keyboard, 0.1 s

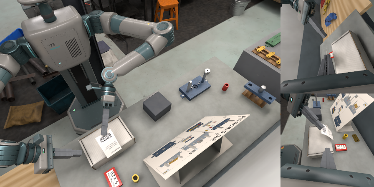R -303 744 213, 61 77 21, 32 0 -95, 0. L -201 735 302, -11 50 -86, -34 79 51, 0. Base. Camera 905, -4 82 57, 100 5 0

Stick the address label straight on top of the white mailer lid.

L> a5 f4 w8 x1
